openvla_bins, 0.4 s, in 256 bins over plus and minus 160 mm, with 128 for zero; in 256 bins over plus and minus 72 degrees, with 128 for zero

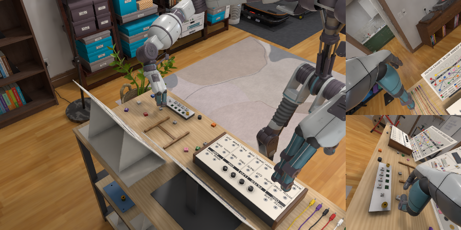R -63 -57 1418, 1 76 65, 32 61 -72, 7, tips 24 38 133, 26 78 135, 8 54 93. L 267 95 574, 1 75 66, 86 -35 38, 119, tips 22 14 152, 30 -130 154, 6 -130 154. Base. Camera 936, -1 -75 -66

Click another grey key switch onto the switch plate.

119 131 134 128 125 125 17 128 128 128 128 128 128 128 128 128 128 128 128 128 128 128 255 128 128 128 128 128 128 128 128 128 128 128 128
